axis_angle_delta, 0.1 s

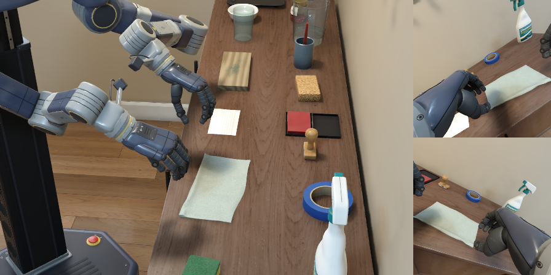R 513 116 946, 3 28 -96, 78 60 20, 29, tips 15 25 124, 21 69 125, 4 69 125, -13 69 121, -28 71 109. L 391 275 945, 27 -4 -96, -78 -59 -20, 29, tips 15 -25 124, 21 -69 125, 4 -69 125, -13 -69 122, -28 -71 109. Camera 1438 -519 1790, -65 51 -57, 63 78 -1

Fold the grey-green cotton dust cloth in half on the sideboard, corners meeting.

done
